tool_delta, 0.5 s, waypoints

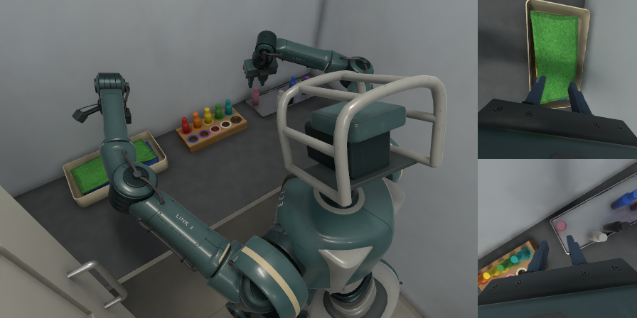R 56 646 960, -11 93 36, 96 0 27, 37. L -382 627 643, -27 96 6, -39 -16 91, 44. Base. Camera 781, -1 75 67, 100 2 0

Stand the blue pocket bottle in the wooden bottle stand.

R548689539496500509500 L500500500 B500500500
